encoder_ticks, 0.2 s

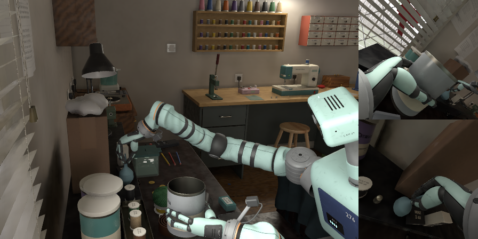R joints 89 67 -26 77 85 -106 66, 711 -386 86, 13 -4 -99, 96 -26 14, 0, tips 13 32 104, 18 42 105, 4 46 105. L joints 71 37 -33 119 31 -57 149, 593 -45 99, 22 -98 0, -98 -22 -1, 81, tips 13 12 103, 17 -88 104, 4 -86 106. Torso joints 93. Camera 789 618 539, -24 -92 -29, -97 25 2
3056,2814,1747,2918,3016,842,2797,0,13,32,104,18,42,105,4,46,105,2853,2467,1668,3405,2400,1397,3739,81,13,12,103,17,-88,104,4,-86,106,93

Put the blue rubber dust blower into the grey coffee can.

3074,2817,1747,2916,3031,821,2803,0,14,41,101,18,37,103,4,41,103,2852,2467,1668,3406,2400,1397,3739,71,11,-16,106,16,-64,108,4,-67,107,93
